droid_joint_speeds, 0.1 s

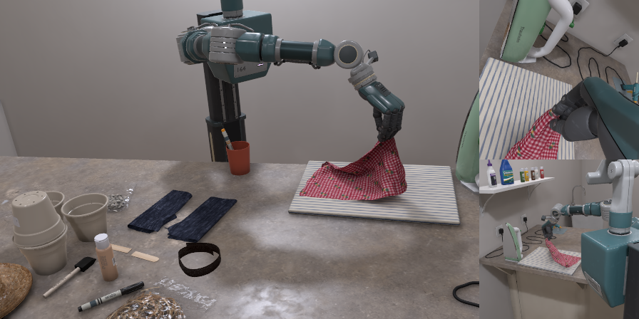R joints 100 11 -106 56 -88 53 -154, 726 41 1071, -5 -2 -100, 93 37 -6, 0, tips 14 40 125, 23 50 126, 4 49 125, -12 47 122, -28 49 109. Torso joints 746. Camera 1572 -815 1558, -81 42 -41, 49 86 -10

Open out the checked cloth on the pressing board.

[0.00, -0.02, 0.01, -0.03, 0.01, 0.02, -0.02, 1.00, 0.000, 0.000, 0.000, 0.000, 0.000, 0.000, 0.000, 0.000, 0.000, 0.000, 0.000, 0.000, 0.000, 0.000, 0.000, 0.000]
